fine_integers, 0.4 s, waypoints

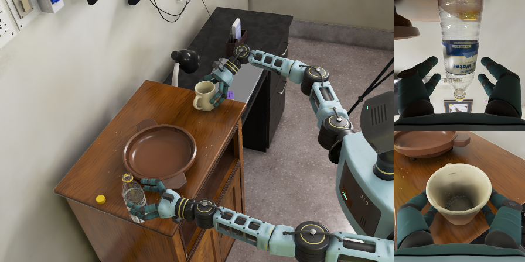R 393 -670 995, 81 30 -50, 34 -94 -1, 87, tips 19 -52 131, 19 51 131, -19 51 131, -19 -51 132. L 731 -218 1060, 80 -59 -3, 59 81 0, 76, tips 19 46 131, 19 -46 131, -19 -45 131, -19 46 131. Camera 650 611 2122, -11 -70 -71, -96 25 -10
39340,-66993,99463,-25365,-4442,-14607,8707,1864,-5210,13086,1857,5117,13099,-1857,5125,13149,-1857,-5076,13152,73079,-21760,105998,5076,15425,-4905,7556,1858,4593,13067,1857,-4583,13108,-1857,-4524,13098,-1857,4583,13105

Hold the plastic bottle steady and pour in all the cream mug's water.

38699,-67268,99794,-25362,-4464,-14619,9207,1863,-5503,13073,1857,5433,13094,-1857,5463,13125,-1857,-5431,13146,72543,-21341,106045,5073,15425,-4906,7725,1859,4605,13071,1857,-4655,13083,-1857,-4596,13075,-1857,4641,13080
